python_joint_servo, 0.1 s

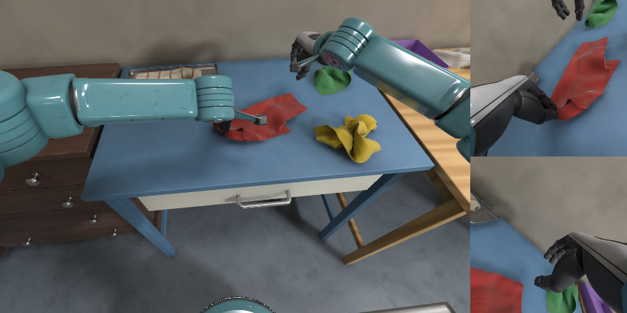R joints 78 39 -65 85 29 -56 52, 722 -238 907, 35 0 -94, 94 0 35, 42, tips 15 18 124, 22 75 125, 4 75 125. L joints 95 10 -100 89 41 -73 87, 585 -24 836, 8 -1 -100, -99 7 -8, 0, tips 15 -39 125, 20 -52 126, 4 -48 125. Torso joints 219. Base. Head -6 54. Camera 178 -7 1263, 58 -6 -81, -10 -99 0
right.servo_j([1.365, 0.686, -1.137, 1.484, 0.508, -0.971, 0.901])
right.gripper.move(0.042)
right.move_thumb(0.015, 0.018, 0.124)
right.move_index(0.022, 0.075, 0.125)
right.move_middle(0.004, 0.075, 0.125)
left.servo_j([1.666, 0.172, -1.742, 1.556, 0.723, -1.271, 1.519])
left.gripper.move(0.000)
left.move_thumb(0.015, -0.039, 0.125)
left.move_index(0.020, -0.052, 0.126)
left.move_middle(0.004, -0.048, 0.125)
torso.move(0.219)
base.move(0.000, 0.000, 0.000)
head.move(-0.100, 0.948)

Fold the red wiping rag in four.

right.servo_j([1.315, 0.738, -1.112, 1.591, 0.368, -0.921, 0.993])
right.gripper.move(0.044)
right.move_thumb(0.015, 0.017, 0.124)
right.move_index(0.021, 0.076, 0.125)
right.move_middle(0.004, 0.076, 0.125)
left.servo_j([1.737, 0.208, -1.729, 1.597, 0.730, -1.261, 1.496])
left.move_thumb(0.017, -0.057, 0.118)
left.move_index(0.020, -0.040, 0.121)
left.move_middle(0.005, -0.043, 0.123)
